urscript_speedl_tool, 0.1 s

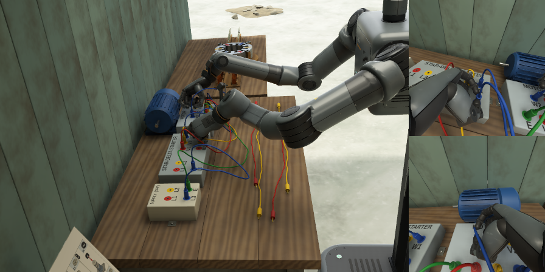R -123 727 1606, -11 76 -64, -93 14 33, 4, tips 17 32 107, 25 61 109, 6 44 75, -13 40 67. L -87 740 1430, -13 75 65, 92 -15 35, 2, tips 17 -33 108, 25 -58 109, 6 -44 71, -13 -41 63. Base. Camera 814, -5 47 88, 100 10 0

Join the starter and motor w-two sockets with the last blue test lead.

speedl(in_tool([0.000, 0.000, 0.000, 0.00, 0.00, 0.00]), a=5) # right
rq_move(244) # right
set_thumb([0.000, 0.000, 0.000]) # right
set_index([0.000, 0.000, 0.000]) # right
set_middle([0.000, 0.000, 0.000]) # right
set_ring([0.000, 0.000, 0.000]) # right
speedl(in_tool([0.035, 0.017, -0.039, 0.01, -0.15, -0.01]), a=5) # left
rq_move(239) # left
set_thumb([0.000, 0.000, 0.000]) # left
set_index([0.000, 0.000, 0.000]) # left
set_middle([0.000, 0.014, 0.006]) # left
set_ring([0.002, -0.002, 0.013]) # left
set_base([0.000, 0.000, 0.00])
